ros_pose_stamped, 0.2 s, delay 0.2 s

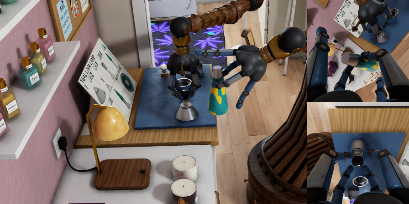R 636 116 132, 0 0 -100, 54 -84 0, 48, tips 0 -34 178, 35 0 178, 0 34 178, -35 0 179. L 552 337 287, 73 -38 -57, -46 -89 0, 37, tips 0 26 178, 123 0 175, 0 -30 178, -123 0 175. Base. Camera 887 1554 993, -7 -85 -53, -98 14 -10
right_pose: {position: {x: 0.6364, y: 0.1158, z: 0.1318}, orientation: {x: 0.960, y: 0.279, z: -0.002, w: 0.001}}
right_gripper: {position: 0.0485}
right_thumb: {thumb_x: 0.0000, thumb_y: -0.0340, thumb_z: 0.1782}
right_index: {index_x: 0.0347, index_y: -0.0001, index_z: 0.1783}
right_middle: {middle_x: -0.0001, middle_y: 0.0341, middle_z: 0.1783}
right_ring: {ring_x: -0.0350, ring_y: 0.0001, ring_z: 0.1787}
left_pose: {position: {x: 0.5518, y: 0.3365, z: 0.2872}, orientation: {x: 0.860, y: -0.209, z: 0.453, w: 0.109}}
left_gripper: {position: 0.0366}
left_thumb: {thumb_x: 0.0000, thumb_y: 0.0264, thumb_z: 0.1780}
left_index: {index_x: 0.1233, index_y: 0.0000, index_z: 0.1746}
left_middle: {middle_x: 0.0002, middle_y: -0.0298, middle_z: 0.1781}
left_ring: {ring_x: -0.1233, ring_y: 0.0000, ring_z: 0.1746}
base: {forward: 0.0000, left: 0.0000, turn_left: 0.000}

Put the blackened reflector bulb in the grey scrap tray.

right_pose: {position: {x: 0.6365, y: 0.1157, z: 0.1308}, orientation: {x: 0.963, y: 0.270, z: -0.001, w: 0.003}}
right_gripper: {position: 0.0449}
right_thumb: {thumb_x: 0.0000, thumb_y: -0.0310, thumb_z: 0.1782}
right_index: {index_x: 0.0317, index_y: -0.0001, index_z: 0.1783}
right_middle: {middle_x: -0.0001, middle_y: 0.0311, middle_z: 0.1783}
right_ring: {ring_x: -0.0310, ring_y: 0.0001, ring_z: 0.1787}
left_pose: {position: {x: 0.5515, y: 0.3366, z: 0.2882}, orientation: {x: 0.860, y: -0.209, z: 0.453, w: 0.108}}
left_gripper: {position: 0.0220}
left_thumb: {thumb_x: 0.0000, thumb_y: 0.0042, thumb_z: 0.1658}
left_index: {index_x: 0.1289, index_y: 0.0000, index_z: 0.1702}
left_middle: {middle_x: 0.0025, middle_y: 0.0051, middle_z: 0.1571}
left_ring: {ring_x: -0.1289, ring_y: 0.0000, ring_z: 0.1702}
